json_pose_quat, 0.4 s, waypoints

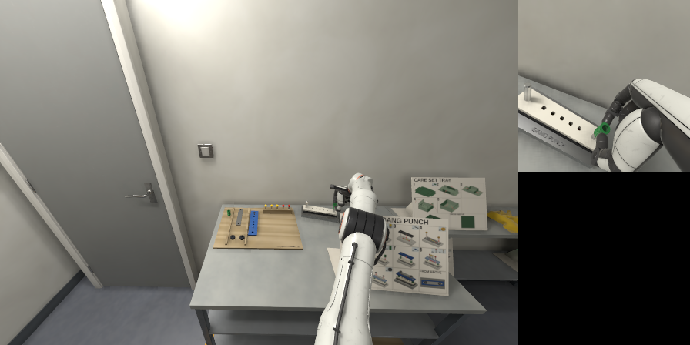R 708 -549 82, 5 7 -100, 87 -49 1, 6, tips 24 46 154, 26 84 156, 9 63 92, -15 60 82, -31 59 74. Base. Camera 30 129 756, 85 -24 -46, -27 -96 0
{"arm": {"position": [0.708, -0.549, 0.082], "rotation": [0.019, -0.863, -0.503, -0.042], "gripper": 0.006, "thumb": [0.024, 0.046, 0.154], "index": [0.026, 0.084, 0.156], "middle": [0.009, 0.063, 0.092], "ring": [-0.015, 0.060, 0.082], "little": [-0.031, 0.059, 0.074]}, "base": [0.000, 0.000, 0.000]}

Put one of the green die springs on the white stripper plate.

{"arm": {"position": [0.708, -0.550, 0.062], "rotation": [0.016, -0.863, -0.503, -0.045], "gripper": 0.000, "thumb": [0.025, 0.050, 0.153], "index": [0.026, 0.081, 0.155], "little": [-0.030, 0.059, 0.074]}}
